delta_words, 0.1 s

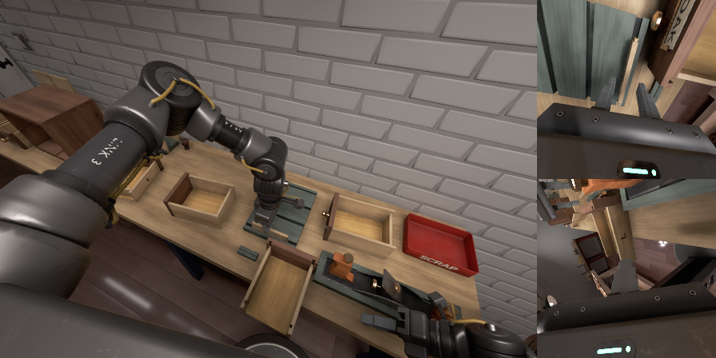R 229 587 91, -75 57 33, 53 82 -22, 0. L 4 620 364, 0 100 -1, -42 0 -91, 36. Base. Camera 1575, 0 74 67, 100 0 0

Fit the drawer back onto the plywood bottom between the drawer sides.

R right 0 L down 4 near 1 tipaway 0 B500500500
